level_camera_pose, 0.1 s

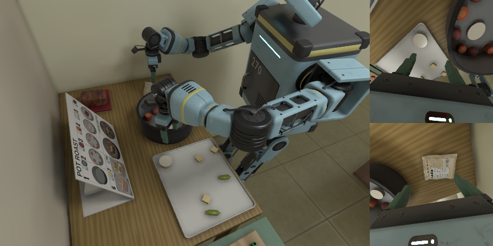R -118 679 989, 0 100 0, -19 0 98, 110. L -4 659 565, 13 99 -6, 41 0 91, 73. Base. Camera 808, 6 72 69, 100 -8 0
R470670497500600500481500598110 L499665391513599494541500591073 B500500500

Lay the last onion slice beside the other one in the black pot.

L496675383514599495536500593073
